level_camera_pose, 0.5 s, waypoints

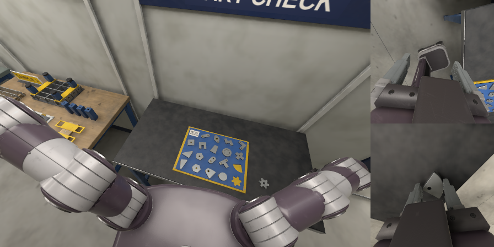R 682 862 224, 1 100 1, 91 -1 42, 47. L -428 689 211, 0 100 0, 65 0 76, 94. Base. Camera 884, 0 80 60, 100 0 0
R671716306501600501591499542047 L393672303500600500565500576094 B500500500

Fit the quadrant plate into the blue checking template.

R659705309500600500600500507038
